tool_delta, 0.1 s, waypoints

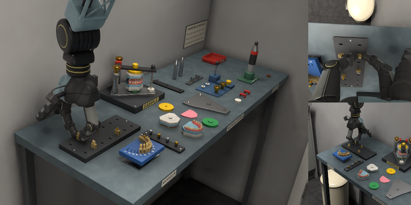R -156 551 873, 0 100 0, -81 0 59, 11, tips 0 -18 176, 30 124 158, 0 16 178, -30 122 159. Camera 589, 4 45 89, 100 -9 0

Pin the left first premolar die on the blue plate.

R499500499500500500489t500511495i500491507m500482493r500492506
